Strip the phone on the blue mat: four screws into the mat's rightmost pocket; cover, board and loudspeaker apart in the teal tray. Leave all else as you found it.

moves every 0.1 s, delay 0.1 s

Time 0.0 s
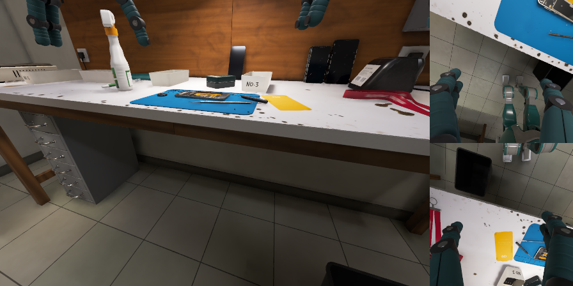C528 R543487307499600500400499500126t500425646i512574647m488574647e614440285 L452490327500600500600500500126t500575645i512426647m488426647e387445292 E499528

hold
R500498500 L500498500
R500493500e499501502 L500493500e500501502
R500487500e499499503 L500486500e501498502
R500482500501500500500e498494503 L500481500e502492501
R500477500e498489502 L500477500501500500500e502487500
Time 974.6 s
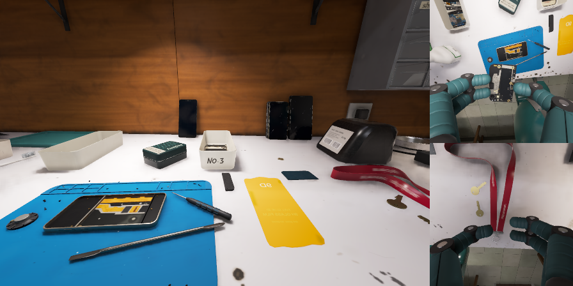C518 R593515294502600500600498506024t500479629i512520631m488520631e636447235 L447472297498600501598502481033t500526629i512477630m488476630e382438277 E503517

hold
L500500501500499501500
hold
hold
hold
B500501500
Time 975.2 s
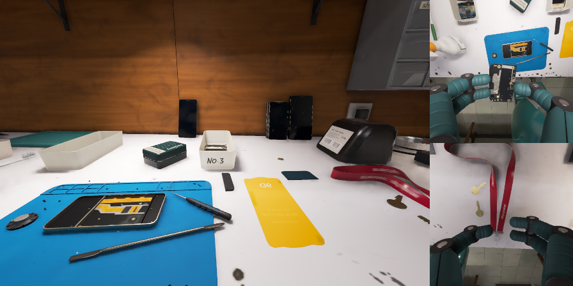C518 R593515294503600500600497506024t500479629i512520631m488520631e636447235 L442470296498600500599502487033t500526629i512477630m488476630e378437271 E503517

B500504499
B500507499
B499510499
B499513498
B500516497
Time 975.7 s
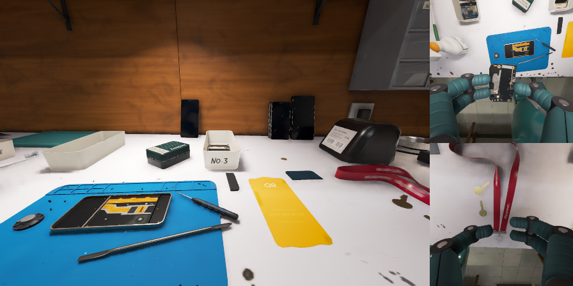C518 R592516294502600500600498506024t500479629i512520631m488520631e635447234 L441471296498600500599503486033t500526629i512477630m488476630e377438272 E503517

B500518497
B499521497
B499523496
B499525496
B499528496
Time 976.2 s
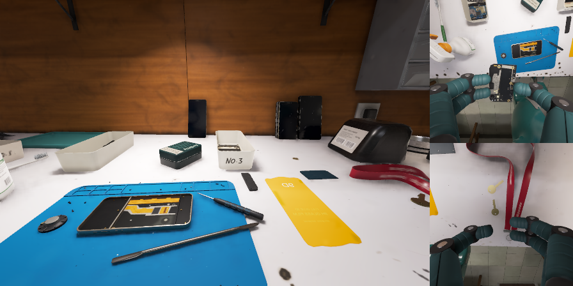C517 R587518291502600500600498505024t500479629i512520631m488520631e631450231 L437473294498600500599502486033t500526629i512477630m488476630e373440270 E503517

B499530495
B499531495
B499533495
B499535495
B499536494
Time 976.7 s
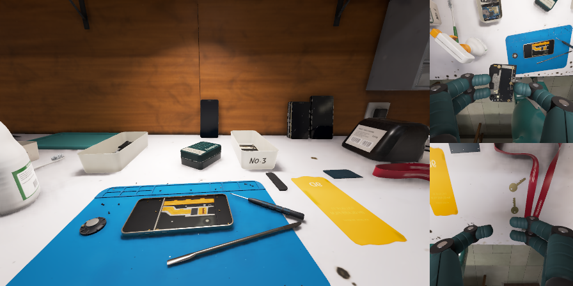C517 R595514293502600500600498506024t500479629i512520631m488520631e640446234 L445469296497600500599503486033t500526629i512477630m488476630e382436271 E503517

B498537494
B498538494
B499539494
B499539494
B499540494
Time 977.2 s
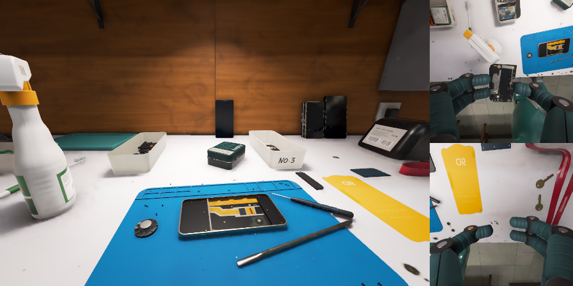C518 R592516294502600500600498507024t500479629i512520631m488520631e637448235 L441471295498600500599502487033t500526629i512477630m488476630e378438270 E503517

B499540493
B498540493
B498539494
B499538494
B499538494
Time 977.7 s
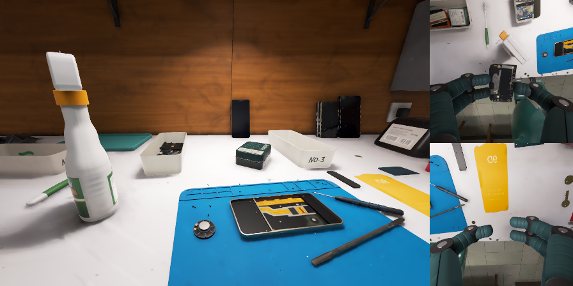C517 R590519292503600500600497506024t500479629i512520631m488520631e635450233 L440474294498600500599502486033t500526629i512477630m488476630e376441270 E503517

B499537494
B499536495
B499534495
L501500500 B498533495
B498531495
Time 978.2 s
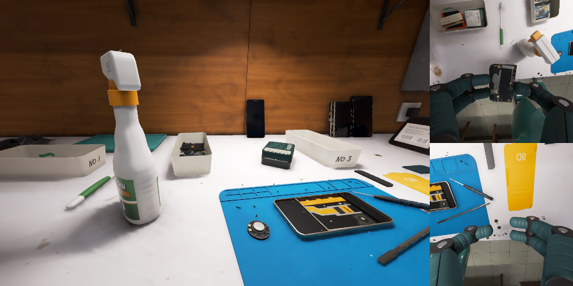C517 R589517295503600500600497505024t500479629i512520631m488520631e633449236 L439473298498600500599502486033t500526629i512477630m488476630e375440274 E503517

B499529495
B499527495
B499525496
B499523497
B500520497
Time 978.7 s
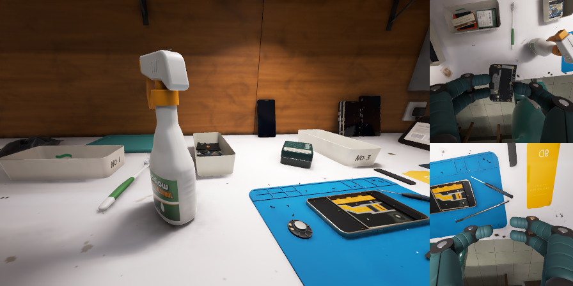C517 R591515294503600500600497506024t500479629i512520631m488520631e635447235 L441470296498600500599502486033t500526629i512477630m488476630e377437272 E503517

B500518497
B500515497
B499512498
B499509499
B500506499
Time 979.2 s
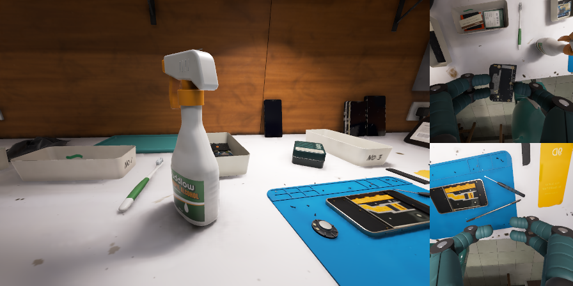C518 R595519295503600500600497506024t500479629i512520631m488520631e638451235 L445474297498600500599502486033t500526629i512477630m488476630e380441273 E503517

B500504499
hold
hold
hold
hold
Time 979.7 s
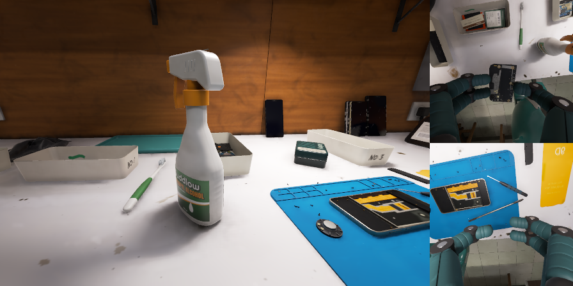C517 R596514295503600500600497506024t500479629i512520631m488520631e639446235 L446469297498600500599502486033t500526629i512477630m488476630e381436272 E503517

hold
hold
L493514515500496500500
L485529531500491500500
L482536538500489500500
L482535538500490500500
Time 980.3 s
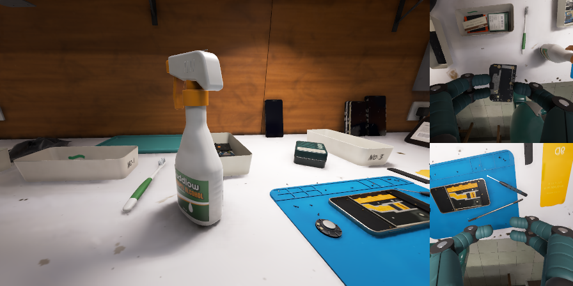C518 R595519295502600500600498506024t500479629i512520631m488520631e638451236 L442480304498600500600502493033t500526629i512477630m488476630e379444273 E503517

L482534537501490500500
L483533537501490500500
L486530538501494500500
L489527539e507509514
L491525539e509509516
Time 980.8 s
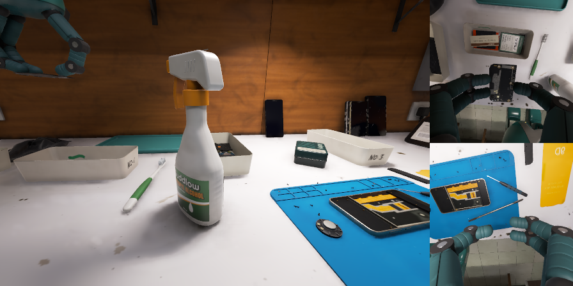C517 R596514295503600500600497506024t500479629i512520631m488520631e639446235 L434493324498600499600502509033t500526629i512477630m488476630e379446275 E503517

L491524538e510511517
L491524538e511511517
L491523539
L492524539
L492524539
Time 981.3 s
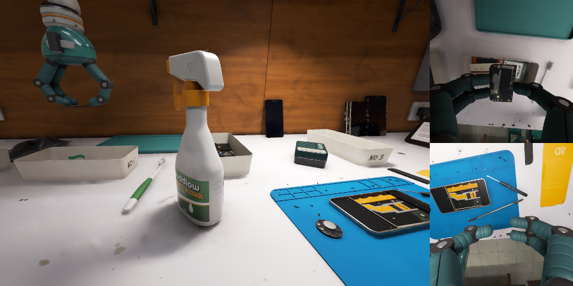C517 R596514295503600500600497506024t500479629i512520631m488520631e639446235 L429507345498600499600502509033t500526629i512477630m488476630e385452285 E503517

L491524539
L491524538
L493524534
L495524529
L496524526501500501500
